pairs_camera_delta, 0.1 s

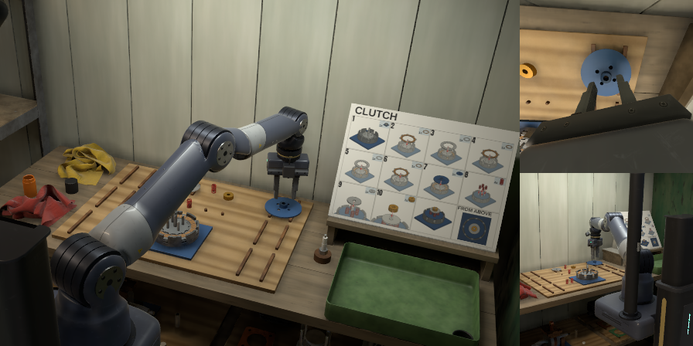R 70 59 1687, -6 87 50, 100 3 7, 38. Base. Camera 938, 6 -87 -49

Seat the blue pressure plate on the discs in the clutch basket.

position x=-1 y=+5 z=+3 | base forward=+0 left=+0 turn_left=+0.0
